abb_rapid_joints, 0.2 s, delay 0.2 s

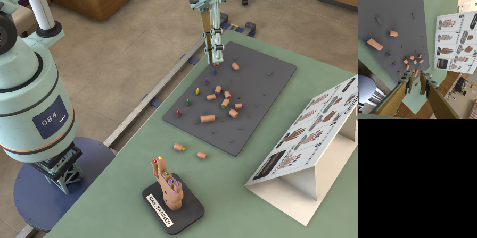R joints -60 42 117 -55 56 48, 532 401 146, 47 -54 -70, 66 -31 68, 22. Torso joints 121. Base. Camera 972 -414 968, -37 51 -78, 84 55 -5
MoveAbsJ [-59.5,41.7,117.0,-55.3,55.7,47.9], vmax, fine, tool0;
g_MoveTo 21.7;
Set_torso [120.8];
Set_base [0.0,0.0,0.0];

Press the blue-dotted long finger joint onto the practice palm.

MoveAbsJ [-60.4,40.0,115.4,-48.4,47.6,27.4], vmax, fine, tool0;
Set_base [0.0,0.2,0.0];
